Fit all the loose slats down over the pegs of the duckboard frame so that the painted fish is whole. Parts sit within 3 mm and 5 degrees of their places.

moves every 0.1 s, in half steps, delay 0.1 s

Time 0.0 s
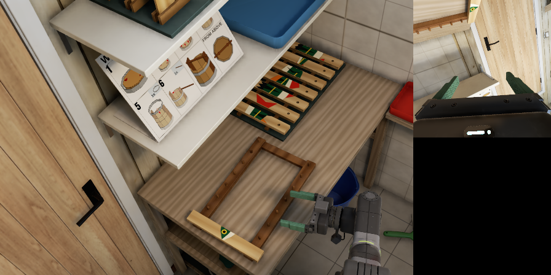C552 R508831429406507533466477409110e541764343

hold
B501498500
B505491500
B510482500
B516473500
B520465500
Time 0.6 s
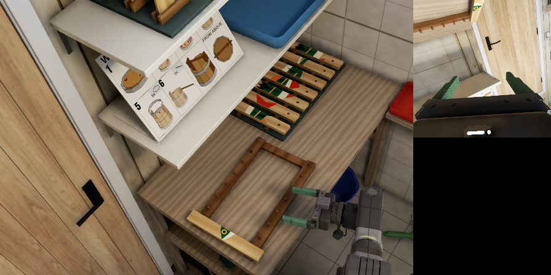C552 R511831436406507534466477409110e545764350

B524458499
R501500502 B527452499
B530448499
B532445500
B533442500
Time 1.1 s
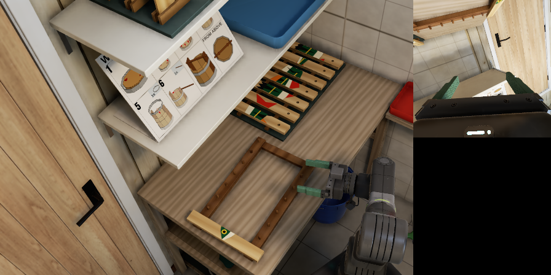C552 R527831463406507534466477409110e559764377

B534441500
B533442499
B532445499
B530448499
B528452500
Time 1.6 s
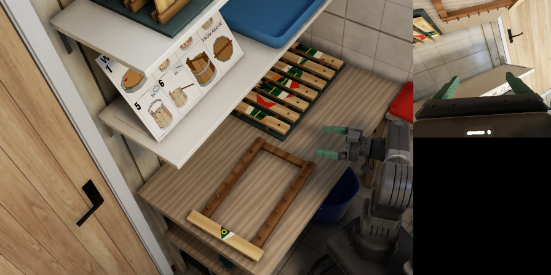C552 R544831494406507534465477409110e577764408

B524458500
B520465500
B515473499
B511480502
B507488503
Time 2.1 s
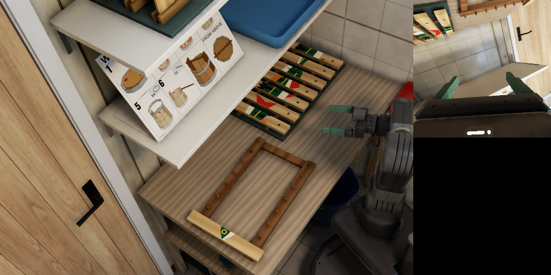C552 R551831512406508534465477409110e585764426

hold
hold
hold
hold
hold
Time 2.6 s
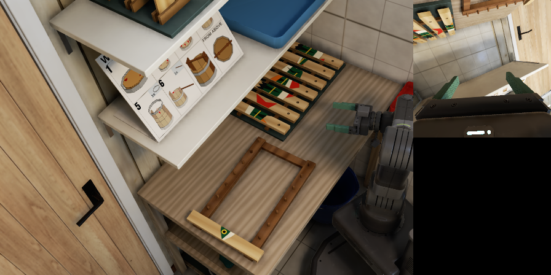C552 R554831513406507534465477409110e585764428

hold
hold
R507500498
Re510514478
Re508526469
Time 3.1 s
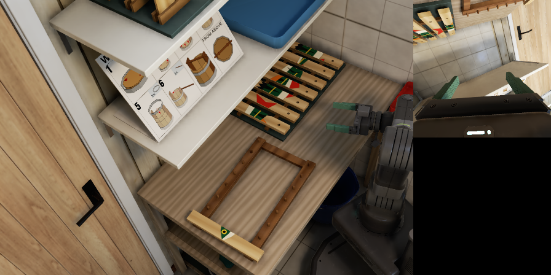C552 R554831513406507534465477409110e585764427

R506500500e507536460
Re506544456
Re506550454
Re508554455
Re510554457
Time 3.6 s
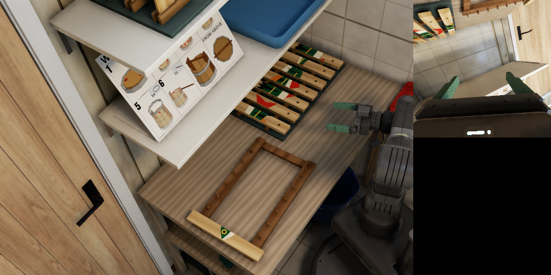C552 R554831513406507534465477409110e581776419

Re513550460
Re516544465
R506502500e518536472
Re521526477
hold
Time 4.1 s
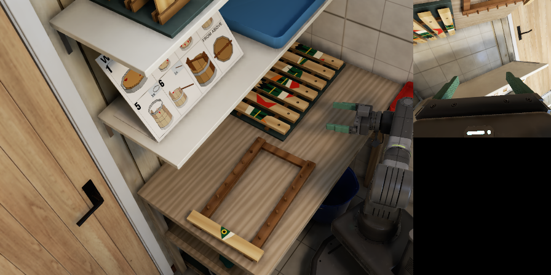C552 R554831513406507534465477409110e579787413

hold
hold
hold
hold
R500512516492480508460
R496522536484460514460
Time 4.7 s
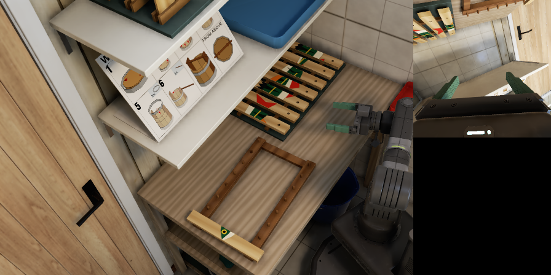C552 R553831513406507532467477408110e582784419

R492532560482460505460
R485536570489470489500
R481542584493480473460
R479550600494486461480
R476556610492492452500
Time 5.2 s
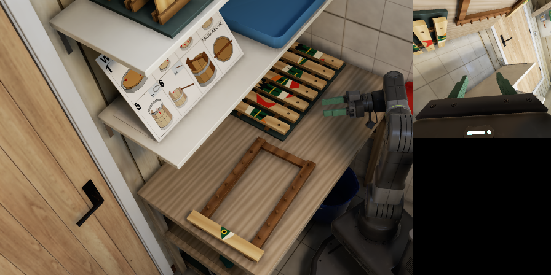C552 R549840532402517502492465407057e597777456

R477560614492496446500
R479560615491500442500
R480560619492502440500
R479560621492504440500
R481560623492508440500
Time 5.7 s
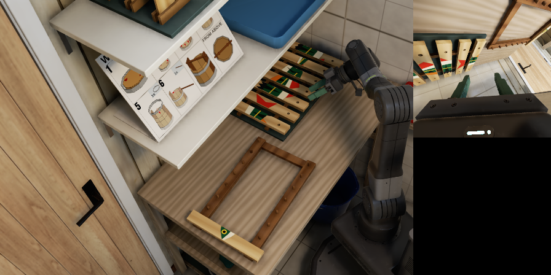C552 R542856564424564495477465409057e592780483

R483558624493512442500
R483558624495514443500
R483558624498516446500
R483556624502516449500
R486550620504518454500
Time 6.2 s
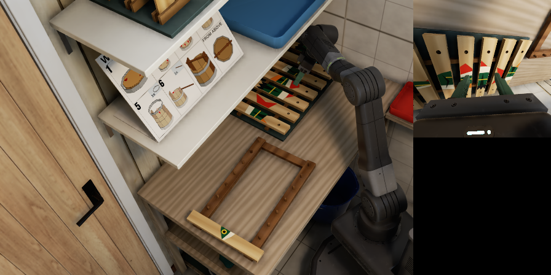C552 R536872598466594495452479415057e574796513

R487546615507518460500
R491538595507516469500
R494530573504514476500
R499518548502510484500
R501510525499504489500
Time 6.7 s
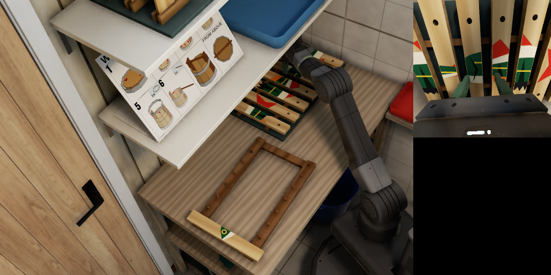C552 R531882624496600501438498422057e560819533

R504504507499502496500
hold
hold
hold
R505518504
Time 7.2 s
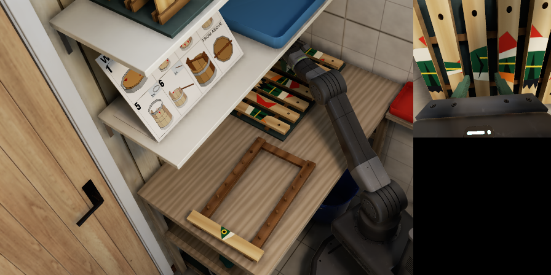C552 R531883626500600500436500423057e559821535

R505532505
R505540504
R504538499
R505530497
R503520497
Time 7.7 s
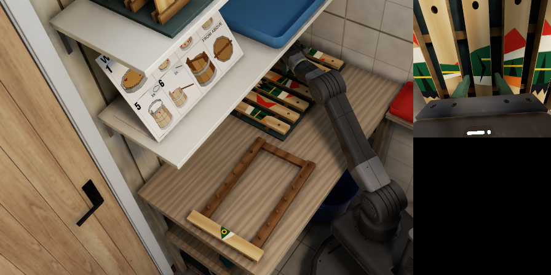C552 R531891627500600500436500423057e559823536

R502510499
hold
hold
R503500497500500500472
hold
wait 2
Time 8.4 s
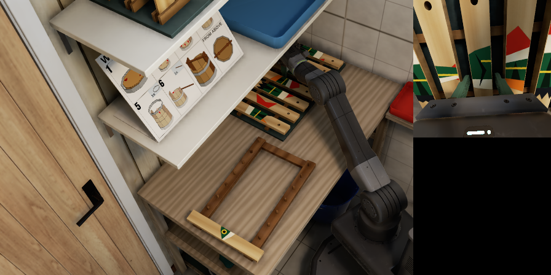C552 R531893627500600500436500423057e559823536

hold
hold
hold
hold
R504492499
R504480499
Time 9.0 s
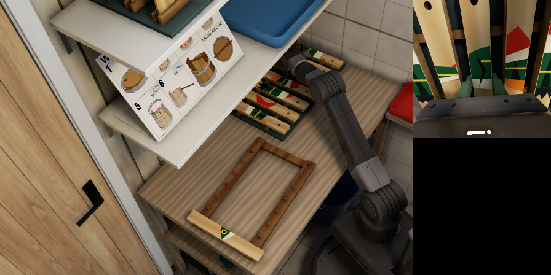C552 R531892627500600500436500423042e559823536

R503466497
R500456492500498500500
R496452476500490500500
R489456456500480500500
R479470426496468499500
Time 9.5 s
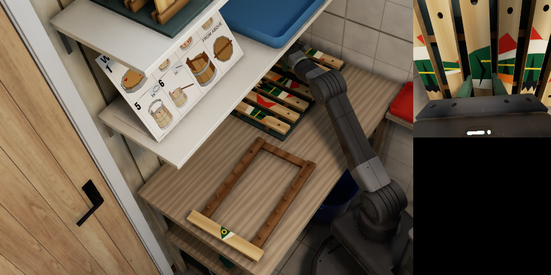C552 R530881622500600500443500418042e559817532

R471486403490456497500
R463496386490446497500
R462498375492440498500
R461498371494436500500
R461498371495434503500
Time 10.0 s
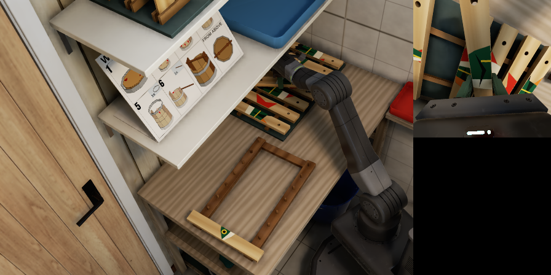C552 R519879591503600495491495401042e558800511

R461500371497434503500
R461500371499434504500
R458500372501432504500
R458500372501432504500
R461500371501432504500
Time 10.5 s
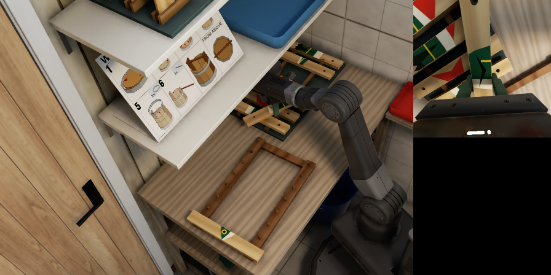C552 R507879556503600497553496415042e561788488

R461500371501432504500
R459500370499434504500
R458500372499434502500
R458500372499434502500
R459500370499432502500
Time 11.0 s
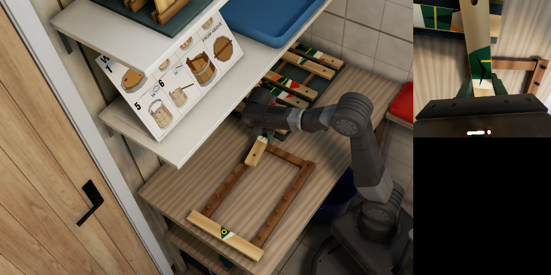C552 R495880521502600500593498464042e566782470

R459500370498432501500
R458500372498432501500
R456500372498432501500
R456500372499432502500
R456502372499434502500
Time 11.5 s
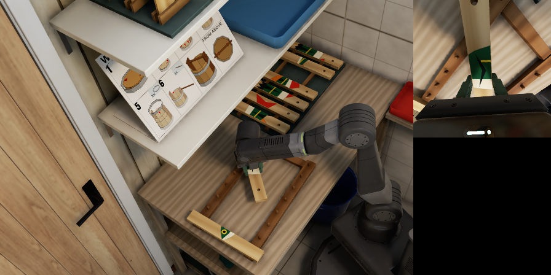C552 R482880486501600500596499529042e566781459

R456504372498436501500
R458510374497440503500
R460518379497446503500
R467522400498456501500
R477526423500466500500
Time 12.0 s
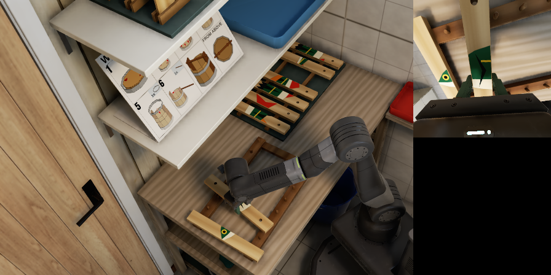C552 R471883454500600500567500574042e559784450

R486522453500480500500
R492514475500490500500
hold
R501502496
R502500499
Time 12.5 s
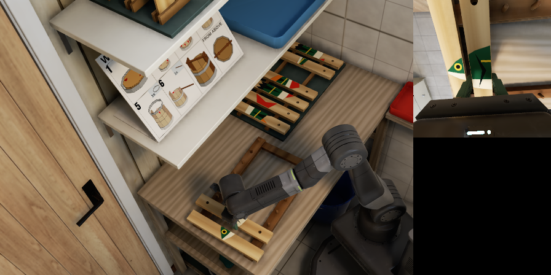C552 R469887447500600500559500581042e555785447

hold
hold
hold
R504500499
R506500500
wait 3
R501502496
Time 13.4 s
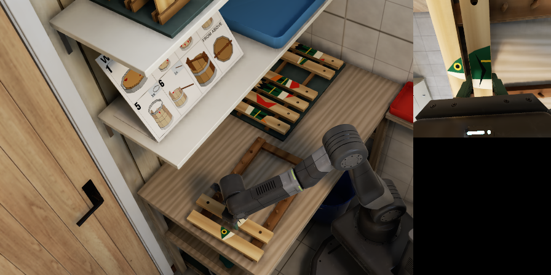C552 R469887447501600500559500581042e556785447

R500504494
R500506494
R499508496
R501516496
R502524499
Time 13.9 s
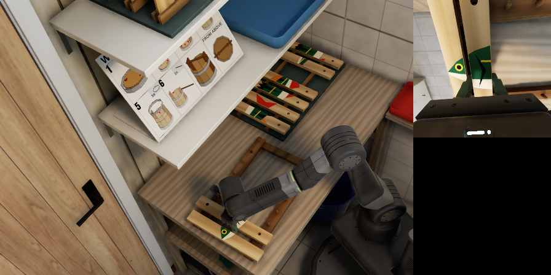C552 R468889446501600500559500581042e554786446

R504526499
R502524499
R502516499
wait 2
R504508499500500500510
R504508499500500500508
hold
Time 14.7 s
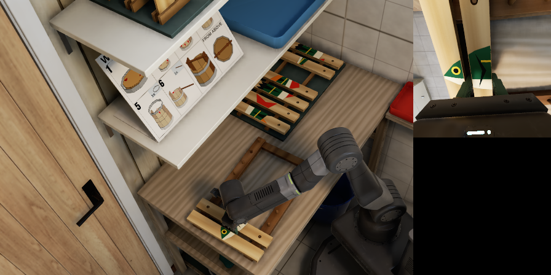C552 R468893446501600500559500581042e552787446

hold
hold
hold
hold
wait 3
R502488499
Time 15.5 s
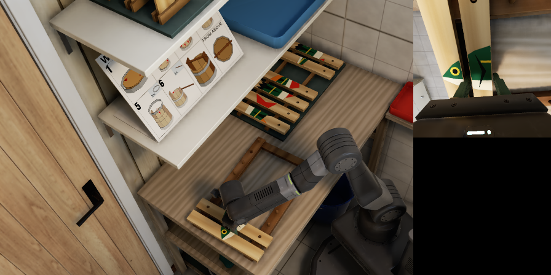C552 R469894446501600500559500581050e552787446

R502476499
R504464501
R505454505
R511450522501500504500
R519454545502500507507
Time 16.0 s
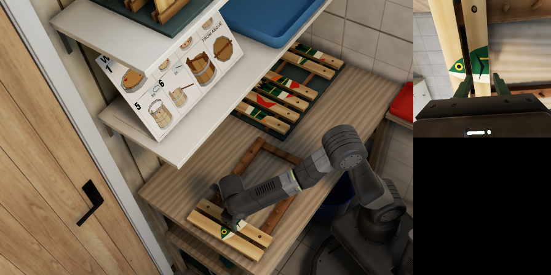C552 R469884448499600500559500581050e557784448

R529468574505500505500
R537484599507500504500
R542496617507502506500
R548498629506502508500
R550500634508500510500
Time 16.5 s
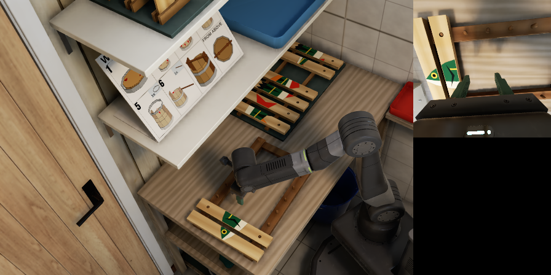C552 R479879476494600504560500580057e569780456

R550500634507500512500
R548500634506500514500
R548500635506500516500
R548502635507500519500
R547500637509500519500
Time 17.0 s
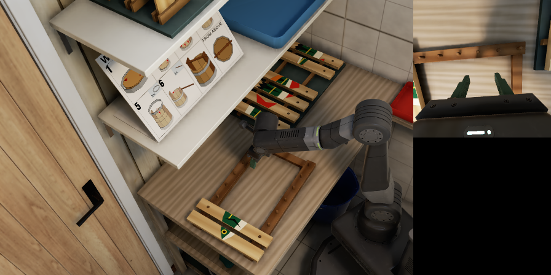C552 R492879513480597509559505581057e578779463

R547500637511500520500
R547500637513502520500
R549500640516504519500
R549500640516504517500
R549500640516504517500
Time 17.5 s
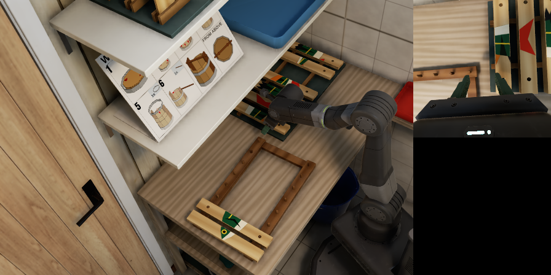C552 R505879550463591521559506580057e578779472

R549500638519506515500
R550504634519508514500
R546508627518506511500
R539512606514506510500
R534514582512504508500
